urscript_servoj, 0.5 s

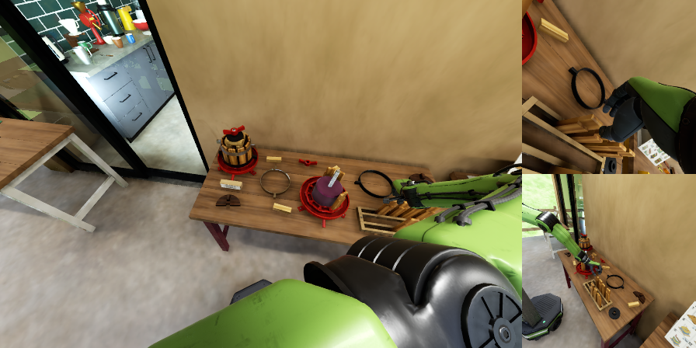R joints -63 87 77 -27 105, 233 -722 177, -22 -37 -90, 81 -59 4, 26, tips 15 27 124, 24 67 125, 7 68 126, -10 40 66. Torso joints 871. Base. Head -23 53. Camera 119 -29 838, 56 -24 -80, -39 -92 0
servoj([-1.1030, 1.5143, 1.3466, -0.4795, 1.8293])
rq_move(187)
set_thumb([0.015, 0.027, 0.124])
set_index([0.024, 0.067, 0.125])
set_middle([0.007, 0.068, 0.126])
set_ring([-0.010, 0.040, 0.066])
set_torso([0.871])
set_base([0.000, 0.000, 0.0000])
set_head([-0.4002, 0.9193])

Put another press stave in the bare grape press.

servoj([-0.9869, 1.4117, 1.2819, -0.3635, 1.6822])
set_base([0.000, 0.000, -0.0001])
set_head([-0.3989, 0.9197])
